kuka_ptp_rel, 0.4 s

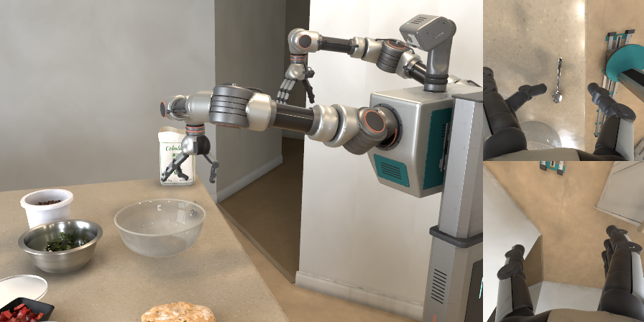R joints 112 0 -94 62 111 -97 -27, 648 19 259, 0 0 -100, 0 100 0, 126, tips 0 -75 145, 23 74 147, 0 74 147, -23 74 147. L joints -41 109 29 87 -75 78 -113, 497 541 89, -1 0 -100, -48 -88 0, 65, tips 0 50 145, 23 -102 129, 0 -33 134, -23 -102 129. Torso joints 692. Base. Camera -909 1290 652, 80 -52 -30, -55 -84 0

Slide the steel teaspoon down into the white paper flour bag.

R: PTP_REL {A1 -0.07, A2 -0.06, A3 -0.01, A4 -0.22, A5 -0.03, A6 -0.02, A7 -0.16}
L: PTP_REL {A1 -4.35, A2 1.75, A3 -0.40, A4 -2.33, A5 1.51, A6 -4.02, A7 -2.18}
L: GRIP(34.2)
L: SET_thumb({thumb_x 0.0, thumb_y -13.0, thumb_z -13.3})
L: SET_middle({middle_x 0.0, middle_y 10.6, middle_z 0.3})
